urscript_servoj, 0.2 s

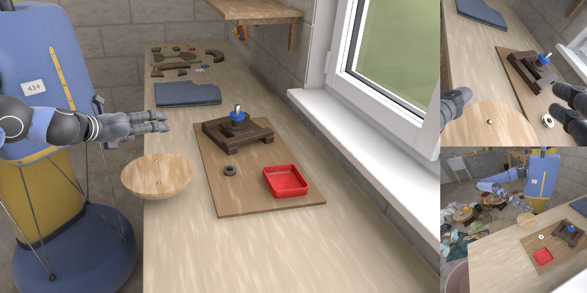R joints 77 60 -68 130 -39 21 140, 594 -24 934, -1 90 -43, 86 23 46, 102, tips 0 -65 177, 15 59 178, -15 59 178. Torso joints 457. Base. Camera 1194 -609 1362, -45 73 -51, 85 52 -1
servoj([1.3398, 1.0558, -1.1890, 2.2692, -0.6870, 0.3593, 2.4491])
rq_move(84)
set_thumb([0.000, -0.065, 0.177])
set_index([0.015, 0.059, 0.178])
set_middle([-0.015, 0.059, 0.178])
set_torso([0.457])
set_base([0.000, 0.000, 0.0000])

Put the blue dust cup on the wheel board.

servoj([1.4597, 0.9062, -1.2160, 2.1989, -0.8624, 0.3841, 2.3887])
rq_move(88)
set_thumb([0.000, -0.064, 0.177])
set_index([0.015, 0.054, 0.178])
set_middle([-0.015, 0.055, 0.178])
set_base([0.000, 0.000, 0.0003])
